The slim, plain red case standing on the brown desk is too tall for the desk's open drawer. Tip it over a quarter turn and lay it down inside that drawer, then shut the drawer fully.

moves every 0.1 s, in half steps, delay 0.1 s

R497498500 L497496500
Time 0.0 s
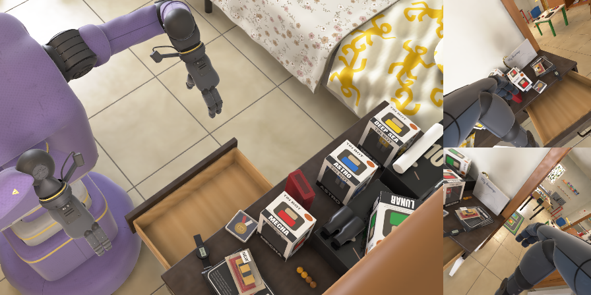C562 R433768346501600500564499423083t517489604i526592607m507592607e358732317 L493772436501600500436501577083t517511604i526408607m507408607e464777509

Lt500502499i500498499m500498499
Lt500508497i500492496m500492496
Lt499513492i500485491m500485491
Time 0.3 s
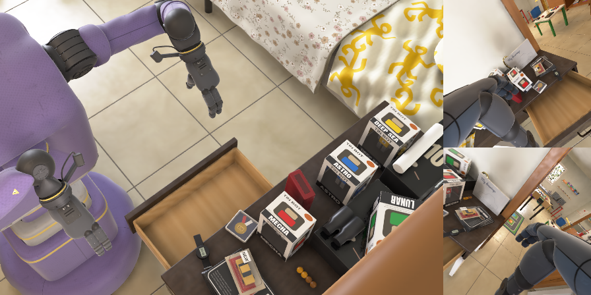C562 R433769346500600500564500423083t517489604i526592607m507592607e358732317 L493772436501600500436501577083t517513603i526406605m507406605e464777509

Lt498516489i500484488m500484489
Lt499513489i500486489m500490492
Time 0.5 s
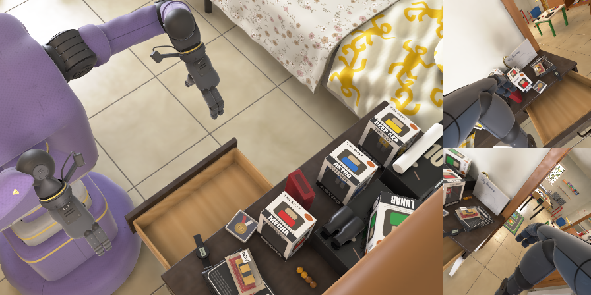C562 R433769346500600500564500423083t517489604i526592607m507592607e358732317 L493772436501600500436501577083t516523597i526395599m507395599e464777509

Li500492493m500492493
hold
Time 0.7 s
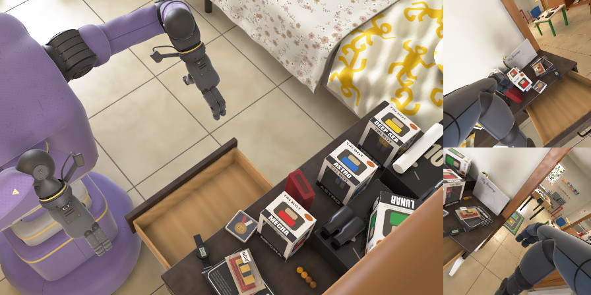C562 R433769346500600500564500423083t517489604i526592607m507592607e358732317 L493772436501600500436501577083t515529592i526389594m507389594e464777509

Lt501502498
Lt501500500i500501501m500501501
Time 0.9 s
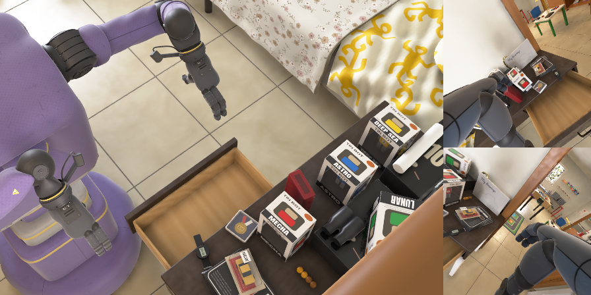C562 R433769346500600500564500423083t517489604i526592607m507592607e358732317 L493772436501600500436501577083t516531591i526387592m507387592e464777509

L501500501499502499500t501494506i500510508m500510508
L508504500496504499500t501493507i500502501m500501501
L527512497492510500500t500492505i500507503m500503501
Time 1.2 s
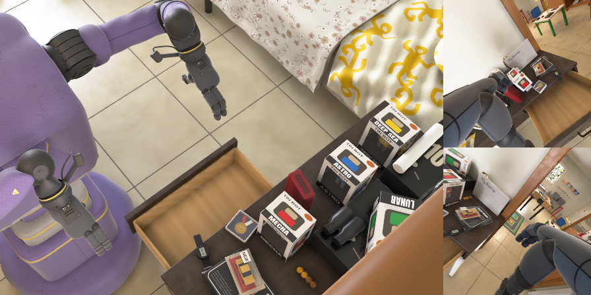C562 R433769346500600500564500423083t517489604i526592607m507592607e358732317 L493772436501600499436501577083t517528594i526392596m507392596e464778509

L546520494487516502500t500499500i500505503m500505503
L566526487485520502500t500501499i500504504m500504504
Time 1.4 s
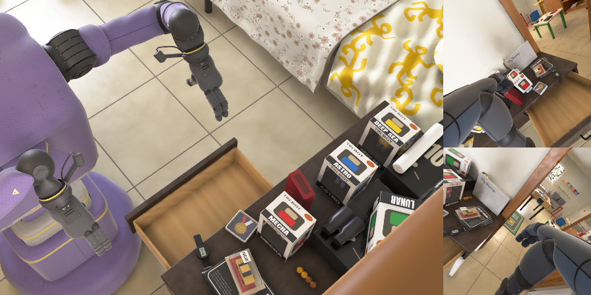C562 R433769346500600500564500423083t517489604i526592607m507592607e358732317 L497774435500600495440504580083t517524597i526392596m507392596e463780509

L580528481483522501500t500501500i500503503m500503503
L585528472484524499500t500498502i500502502m500502502
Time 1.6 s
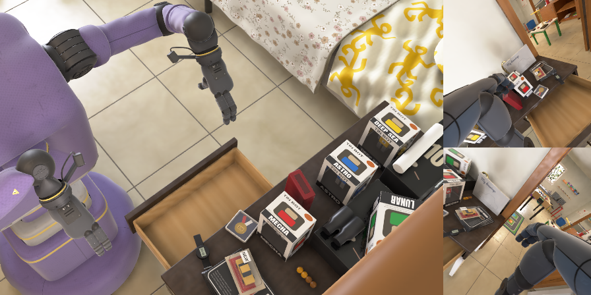C562 R433769346500600500564500423083t517489604i526592607m507592607e358732317 L505778433499599490447508584083t517525596i526396599m507396599e464780508

L586524465487522496500t500497502
L586520457491518495500t500493503i500507503m500504502
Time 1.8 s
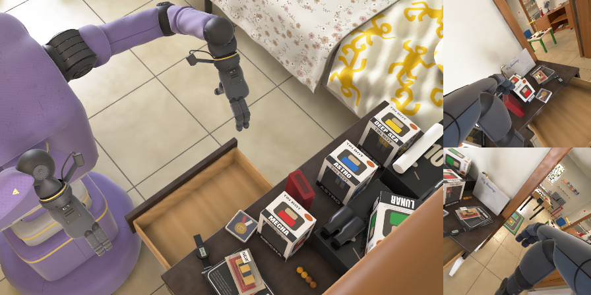C562 R433769346500600500564499423083t517489604i526592607m507592607e358732317 L515781430497599485454513588083t517523597i526397600m507397600e467776507

L583516451495514493500t500499501i500501500m500501500
L576512447501510490500t500496502i500505502m500502501
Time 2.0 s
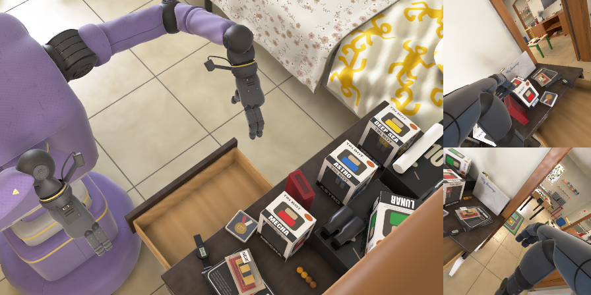C562 R433769346500600500564499423083t517489604i526592607m507592607e358732317 L525783425498598482461516591083t517520599i526400601m507400601e471766504

L570506448507504490500t500502499i500498499m500498499e540350445
L567506445509498490500i500498499m500498499e538370418
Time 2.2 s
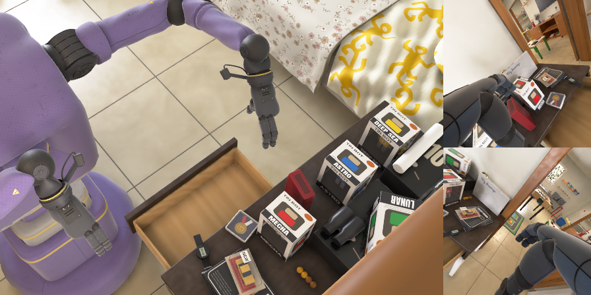C562 R433769346500600500564500423083t517489604i526592607m507592607e358732317 L533785420501599484464516592083t517519600i526400601m507400601e475751499

L565514429514496488500e541398388
L562520421518494487500
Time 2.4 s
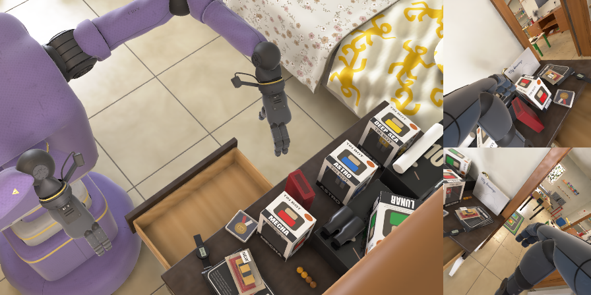C562 R433768346500600500564499423083t517489604i526592607m507592607e358732317 L541786414505599488464513592083t517521599i526398600m507398600e480739488

L553530421521492486500
L545540427519492488500
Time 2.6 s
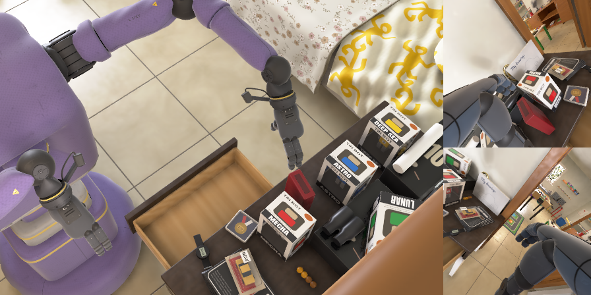C562 R433769346500600500564500423083t517489604i526592607m507592607e358732317 L548788405510599495462508592083t517521598i526398600m507398600e483735475

L534548442515492489500
L522548458511492494500
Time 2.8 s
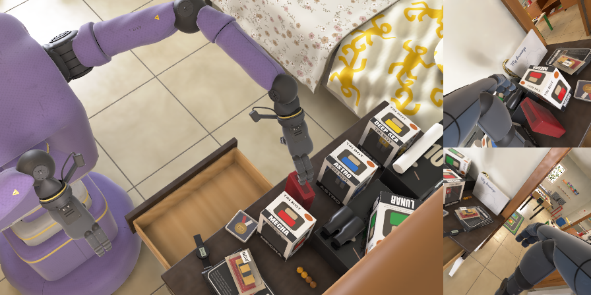C562 R433769346500600500564499423083t517489604i526592607m507592607e358732317 L553793398514599503460503592083t517521598i526398600m507398600e485736464

L512534475506494497500
L504518487503496497500
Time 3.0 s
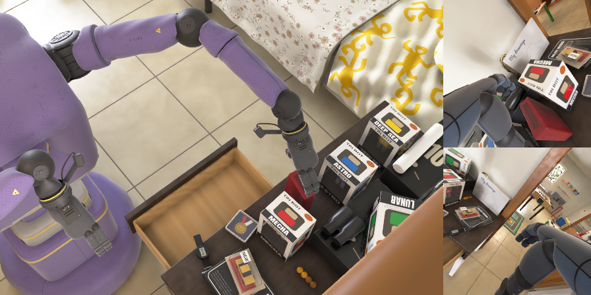C562 R433769346500600500564500423083t517489604i526592607m507592607e358732317 L556799394515599506457501590083t517521598i526398600m507398600e486738458

L498506496
hold
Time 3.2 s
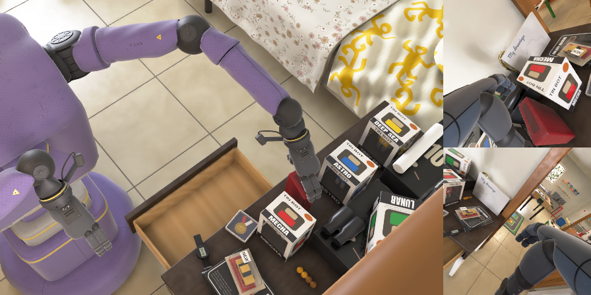C562 R433769346500600500564500423083t517489604i526592607m507592607e358732317 L557800393516598507456500590083t517521598i526398600m507398600e486738457

hold
hold
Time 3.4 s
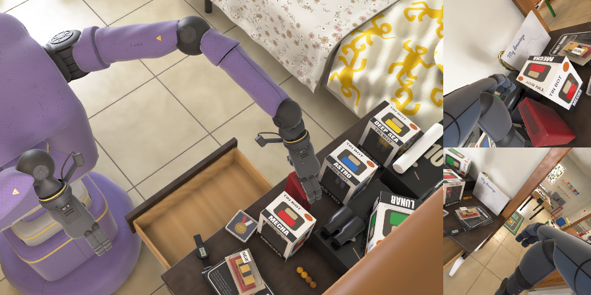C562 R433769346500600500564500423083t517489604i526592607m507592607e358732317 L556801393516598507456501590083t517521598i526398600m507398600e486738457

hold
L494494500
L493492502
L492492503
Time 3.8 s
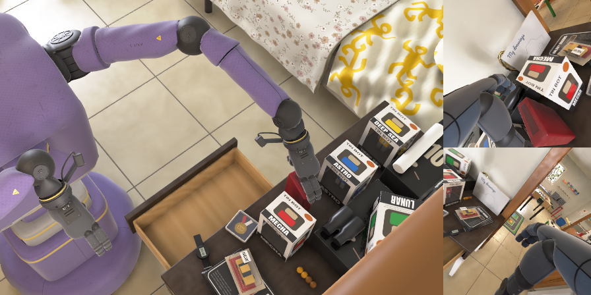C562 R433769346500600500564500423083t517489604i526592607m507592607e358732317 L556800393516598507456501590083t517521598i526398600m507398600e486738457

L494494503
hold
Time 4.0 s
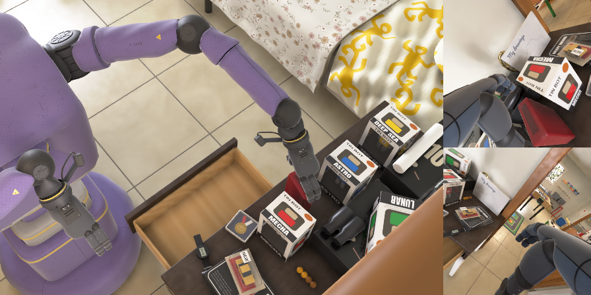C562 R433769346500600500564500423083t517489604i526592607m507592607e358732317 L556800393516598507456501590083t517521598i526398600m507398600e486737458

hold
L496504499
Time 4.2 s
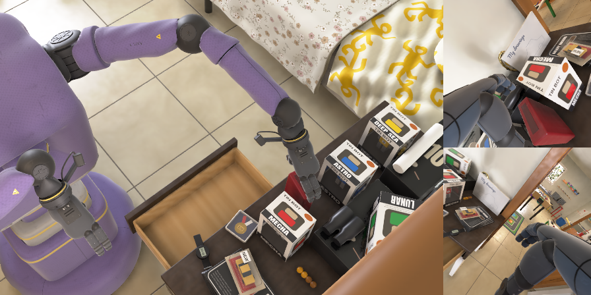C562 R433769346500600500564500423083t517489604i526592607m507592607e358732317 L556800394516598507456501590083t517521598i526398600m507398600e486737458

L497512500501502501500
L500524500
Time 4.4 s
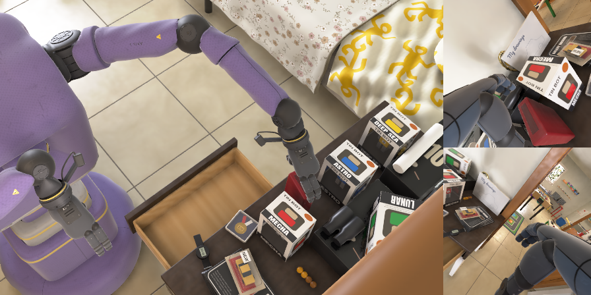C562 R433769346500600500564500423083t517489604i526592607m507592607e358732317 L556801393516598507456500590083t517521598i526398600m507398600e486738457

L501534499
L501538501
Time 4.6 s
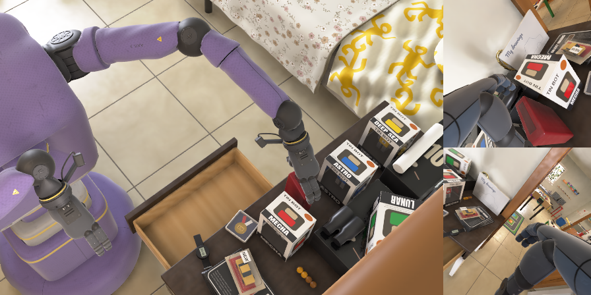C562 R433769346500600500564500423083t517489604i526592607m507592607e358732317 L557804393515599508457499590083t517521598i526398600m507398600e487741456

L500534503
L500526503
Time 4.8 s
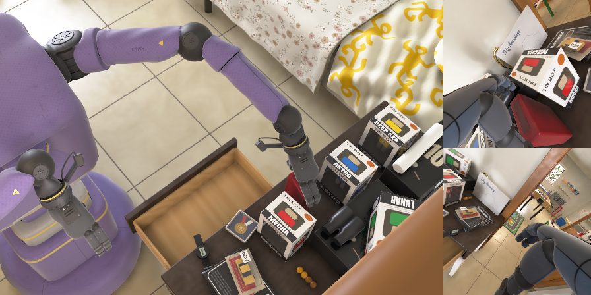C562 R433769346500600500564500423083t517489604i526592607m507592607e358732317 L557809393515599508457499590083t517521598i526398600m507398600e487744455

L499516501
L496506502
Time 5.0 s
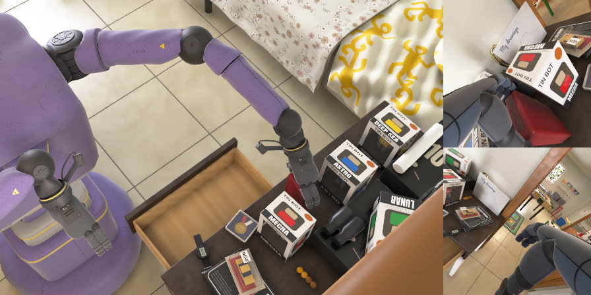C562 R433769346500600500564500423083t517489604i526592607m507592607e358732317 L558812394515599508457500590083t517521598i526398600m507398600e487745455

hold
hold
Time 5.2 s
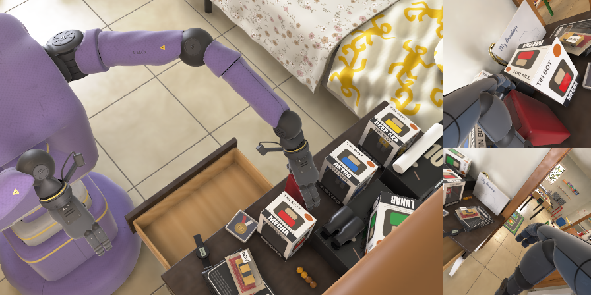C562 R433769346500600500564500423083t517489604i526592607m507592607e358732317 L558813394515599508457500590083t517521598i526398600m507398600e487746455

Lt500498502i500505504m500505504
Lt500489506i500511506m500511506
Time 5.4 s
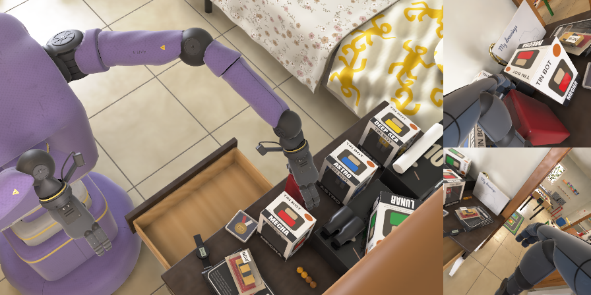C562 R433769346500600500564500423083t517489604i526592607m507592607e358732317 L558813394515599508457500590083t517521599i526399601m507399601e487745455

Li500511506m500511506
Lt500491504i500512503m500512503
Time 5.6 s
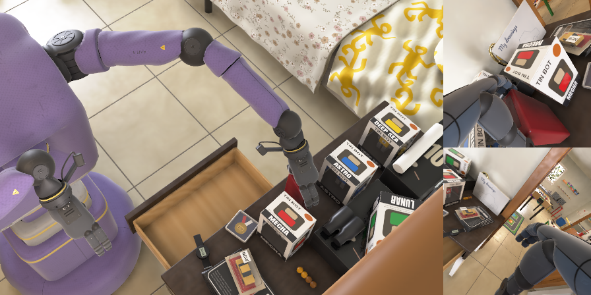C562 R433769346500600500564500423083t517489604i526592607m507592607e358732317 L558813394515599508457500590083t517514603i526407605m507407605e487745455

Lt500498501i500499500m500498500
Lt500492502i500502500m500499499
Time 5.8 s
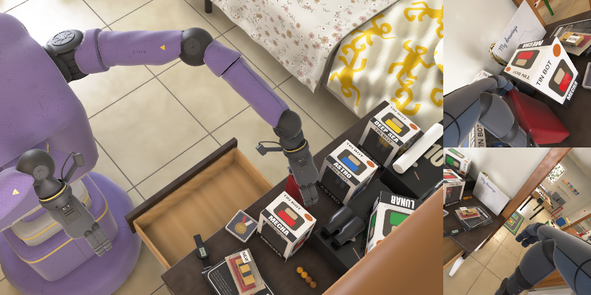C562 R433769346500600500564500423083t517489604i526592607m507592607e358732317 L558813394515599508457500590083t517513603i526409606m507409606e487745455

Lt500491503
Lt500489503i500508502m500505501
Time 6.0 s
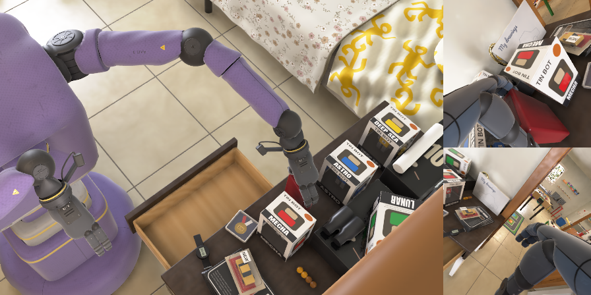C562 R433769346500600500564500423083t517489604i526592607m507592607e358732317 L558813394515599508457500590083t516510604i526407605m507407605e487745455

Lt500489503i500511502m500508502
Lt501488503i500512502
Lt501487503i500512502
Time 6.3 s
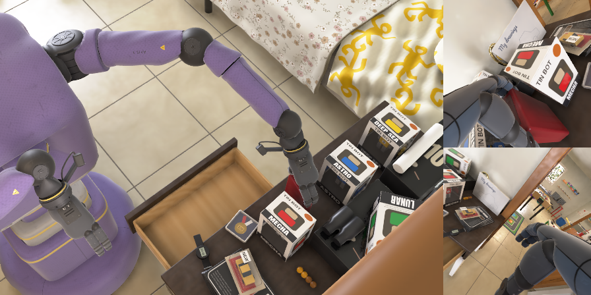C562 R433769346500600500564500423083t517489604i526592607m507592607e358732317 L558813394515599508457500590083t517510604i526408606m507408606e487745455

L496496502t501485504i500512502
L493486505
L488476510t501483504i500514502m500508502
L473464524496496502500
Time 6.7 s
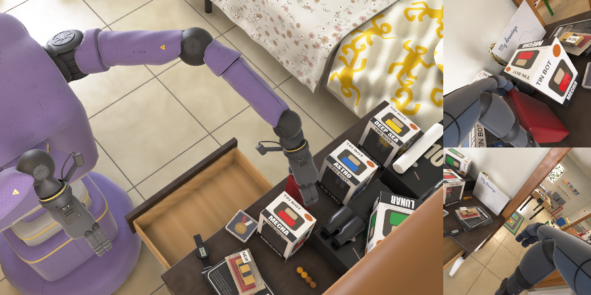C562 R433769346500600500564500423083t517489604i526592607m507592607e358732317 L557812394515599508457499590083t517511604i526408606m507408606e487744457

L453460539493490502500t500480504i500516502m500509502e487448559
L438466549490488505500
